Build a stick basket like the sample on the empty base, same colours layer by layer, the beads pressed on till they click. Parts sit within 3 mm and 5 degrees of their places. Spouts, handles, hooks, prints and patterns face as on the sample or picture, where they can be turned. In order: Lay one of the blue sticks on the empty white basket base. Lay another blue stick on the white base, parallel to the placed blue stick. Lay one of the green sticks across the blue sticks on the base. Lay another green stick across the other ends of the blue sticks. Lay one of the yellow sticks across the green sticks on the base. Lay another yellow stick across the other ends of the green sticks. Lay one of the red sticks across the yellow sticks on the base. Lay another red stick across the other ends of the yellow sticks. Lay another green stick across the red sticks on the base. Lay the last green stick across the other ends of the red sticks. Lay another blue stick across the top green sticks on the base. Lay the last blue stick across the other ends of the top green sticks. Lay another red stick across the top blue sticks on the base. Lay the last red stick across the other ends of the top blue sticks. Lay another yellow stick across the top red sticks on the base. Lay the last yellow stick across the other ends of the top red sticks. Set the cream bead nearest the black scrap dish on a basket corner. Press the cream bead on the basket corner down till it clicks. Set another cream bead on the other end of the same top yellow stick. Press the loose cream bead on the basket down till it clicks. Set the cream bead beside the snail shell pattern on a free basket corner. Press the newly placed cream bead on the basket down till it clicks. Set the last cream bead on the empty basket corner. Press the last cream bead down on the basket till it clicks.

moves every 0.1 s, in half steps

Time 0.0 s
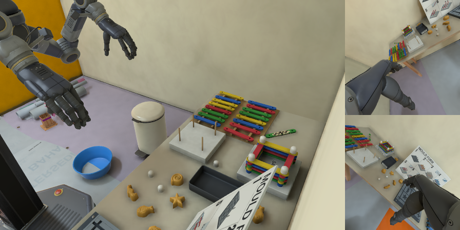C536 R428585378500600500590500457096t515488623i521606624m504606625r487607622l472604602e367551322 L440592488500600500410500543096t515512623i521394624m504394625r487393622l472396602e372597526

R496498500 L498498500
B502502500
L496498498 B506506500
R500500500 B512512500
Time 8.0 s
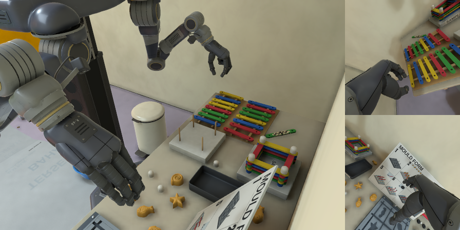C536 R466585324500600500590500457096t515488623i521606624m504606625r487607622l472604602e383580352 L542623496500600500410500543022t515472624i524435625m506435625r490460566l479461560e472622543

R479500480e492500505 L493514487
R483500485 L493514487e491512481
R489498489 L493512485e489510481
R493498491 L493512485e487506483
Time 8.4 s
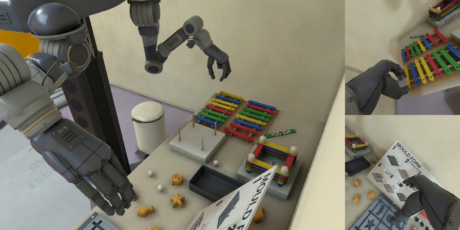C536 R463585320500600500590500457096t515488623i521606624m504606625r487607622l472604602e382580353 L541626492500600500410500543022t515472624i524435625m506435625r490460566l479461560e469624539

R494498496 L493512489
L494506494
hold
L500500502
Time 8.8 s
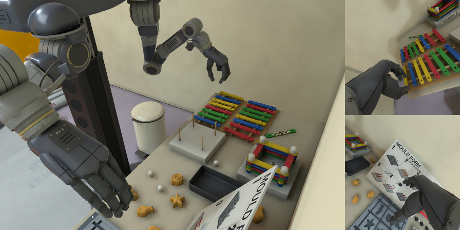C536 R462585320500600500590500457096t515488623i521606624m504606625r487607622l472604602e382580354 L540628491500600500410500543022t515472624i524435625m506435625r490460566l479461560e468625537

hold
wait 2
R498498504 L498498504
hold
R498496504
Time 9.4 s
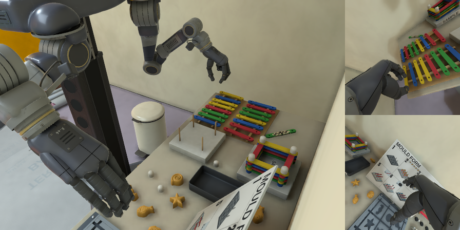C536 R462585320500600500590500457096t515488623i521606624m504606625r487607622l472604602e382580354 L540628491500600500410500543022t515472624i524435625m506435625r490460566l479461560e468625538

L498500502
hold
hold
L498500502
L496502502500500502500
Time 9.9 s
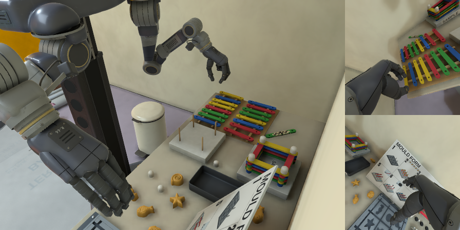C536 R462585320500600500590500457096t515488623i521606624m504606625r487607622l472604602e382580354 L540628491500600500410500543022t515472624i524435625m506435625r490460566l479461560e467625538

L492506499500500504500
L488510497498502506500
L484514497497502508500e483506487
L480518494495502508500e480506478
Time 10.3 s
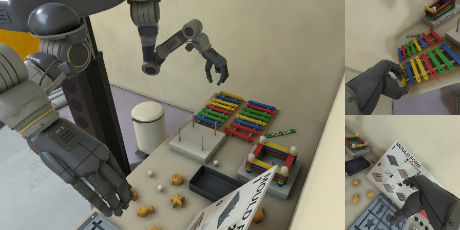C536 R462585320500600500590500457096t515488623i521606624m504606625r487607622l472604602e382580354 L537630490496600499410497544022t515472624i524435625m506435625r490460566l479461560e466625536

R498500502 L479520490495502510500e480508478
L477520486495504512500e482508478
L475520482493504511500e482508475
L473518480491504511500e480510470
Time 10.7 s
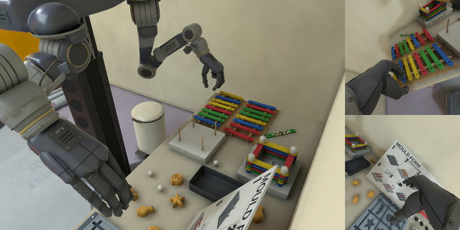C536 R462585320500600500590500457096t515488623i521606624m504606625r487607622l472604602e382580354 L532634487488599495412492546022t515472624i524435625m506435625r490460566l479461560e461627531

L474516476489504511500e483510465
L476512470489506511500e485508461
L481508466487508509500e491508457
L485502465485508507500e495508456
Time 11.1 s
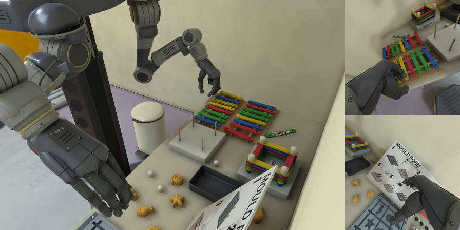C536 R462585320500600500590500457096t515488623i521606624m504606625r487607622l472604602e382580354 L527637480480597488415489551022t515472624i524435625m506435625r490460566l479461560e457629523

L489496465486510505500e500510454
L495492463486510503500e508508454
L501488464488510501500e513508457
L507482466488512497500e519506459
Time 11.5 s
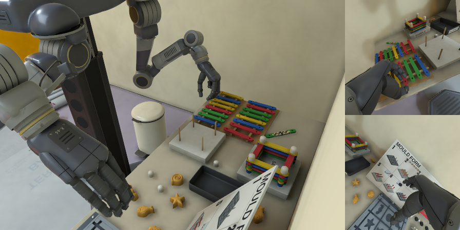C536 R462585320500600500590500457096t515488623i521606624m504606625r487607622l472604602e382580354 L525636471476595480419492558022t515472624i524435625m506435625r490460566l479461560e458631514

L510476469488512495500e523504464
L516474473491512493500e529504468
R498498504 L520474481493512489500e532504472
L523472488495512488500e536504479
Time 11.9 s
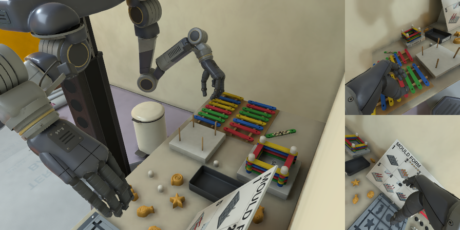C536 R462585320500600500590500457096t515488623i521606624m504606625r487607622l472604602e382580354 L529630464479595476425500566022t515472624i524435625m506435625r490460566l479461560e464632506

L525472492497512488500e539502485
L526474500501510486500e541500493
L526476506503510486500e540500501
L525480510505510486500e542498507
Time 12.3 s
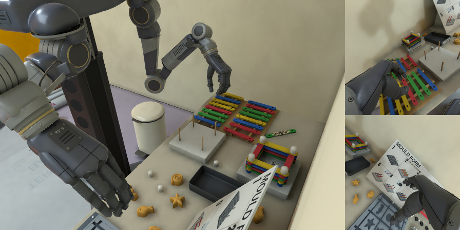C536 R462585320500600500590500457096t515488623i521606624m504606625r487607622l472604602e381580354 L535625463487596477431508572022t515472624i524435625m506435625r490460566l479461560e473632504

L523484516507510489500e539496511
L521486520509510489500e535496515
L518488522511510489500e533494519
L516492523511508491500e528494522
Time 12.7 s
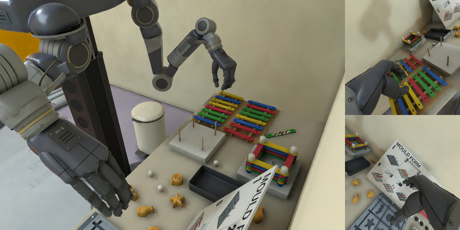C536 R462585320500600500590500457096t515488623i521606624m504606625r487607622l472604602e381580354 L540622466493598484437508577022t515472624i524435625m506435625r490460566l479461560e481631508

L514494525511506493500e524494524
L512498525512506495500e520494522
L510500525512504495500e516494521
L508500523510504497500e514496521
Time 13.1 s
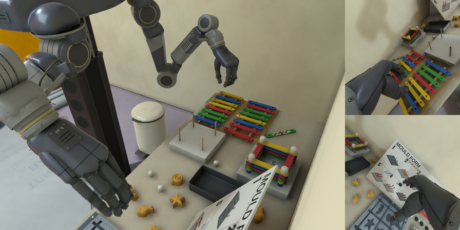C536 R462585320500600500590500457096t515488623i521606624m504606625r487607622l472604602e381580354 L543621472498600493441504581022t515472624i524435625m506435625r490460566l479461560e486630512

L504500520508504497500e511496519
L505500518506504496500e507496515
L503500514504502498500e505498510
L501500508e505498508
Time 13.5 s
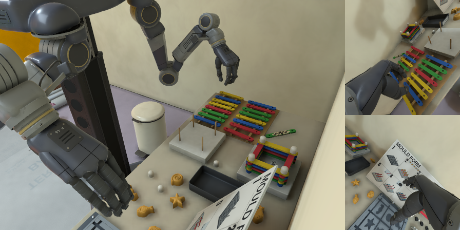C536 R462585320500600500590500457096t515488623i521606624m504606625r487607622l472604602e381580354 L545621476500600499444501583022t515472624i524435625m506435625r490460566l479461560e488629516

L500500506502500500500
hold
hold
hold
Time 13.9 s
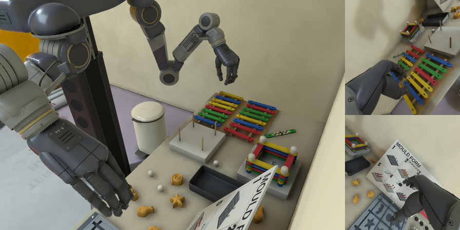C536 R462585320500600500590500457096t515488623i521606624m504606625r487607622l472604602e381580354 L545621477500600500444500583022t515472624i524435625m506435625r490460566l479461560e488629516

L498504500500514500500
L498508500500530500500
L500510502500540500500
L500514502498548500500
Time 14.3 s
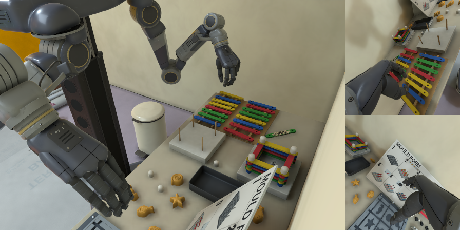C536 R462585320500600500590500457096t515488623i521606624m504606625r487607622l472604602e381580354 L545623476500600500465500594022t515472624i524435625m506435625r490460566l479461560e490628518

L500518502498556500500
L498520502500560500500e528486524
L498522500500562500500e533478543
L500524502500562500500e536470555
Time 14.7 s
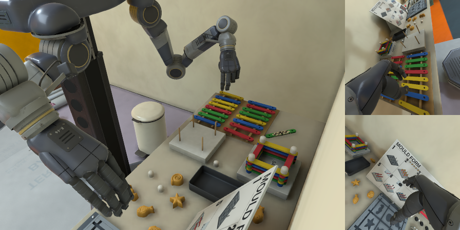C536 R462585320500600500590500457096t515488623i521606624m504606625r487607622l472604602e381580354 L545628476500600500511500599022t515472624i524435625m506435625r490460566l479461560e496625523

L500522504500560500500e540464557
L498520502500558500500e542458555
L498518502500550500500e540458547
L500514502498542500500e537460537
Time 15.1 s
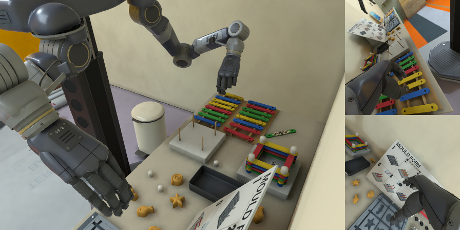C536 R462585320500600500590500457096t515488623i521606624m504606625r487607622l472604602e381580354 L545632476500600501546499589022t515472624i524435625m506435625r490460566l479461560e505616535

L500508502498530500500e526470524
L500506502500516500500e515482513
hold
hold
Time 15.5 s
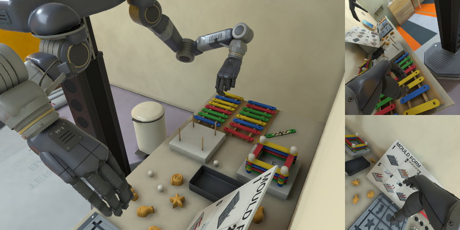C536 R462585320500600500590500457096t515488623i521606624m504606625r487607622l472604602e381580354 L545634476500600500559500581022t515472624i524435625m506435625r490460566l479461560e509612538

hold
L509512517t500498500i500501500e499490516
L518528531t501489497i499505498m500505498r500500498l500500499e498482530
L519540534t500497500i500501500m500501500r500501500l500499500e497480532
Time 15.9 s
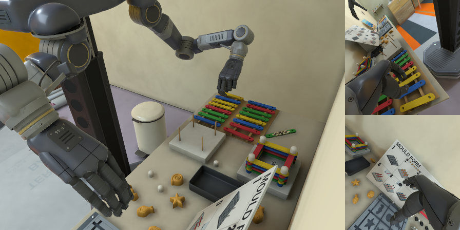C536 R462585320500600500590500457096t515488623i521606624m504606625r487607622l472604602e381580354 L548638480500600500559500581013t516466623i523438624m506437624r490460565l479461559e509610542

L514546525t501490497i499505499m500505499r500500499l500500499e496488522
L507538515t499504501i500500501m500500501r500500501l500500501e493498509
L502524504t500497500i500501500m500502500l501500500
L502516504t500491497i500504499m500505498r500499498l500499498
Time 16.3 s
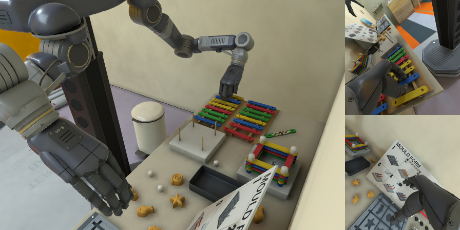C536 R462585320500600500590500457096t515488623i521606624m504606625r487607622l472604602e381580354 L550645483500600500559500581010t516464623i523439625m506439624r490460566l479461559e508609544

L502512506t499503501i500499501m500499501r500500501l501500500
L502506506t499506502i500499501r500500501l500500501
Lt499508502
Lt500505501
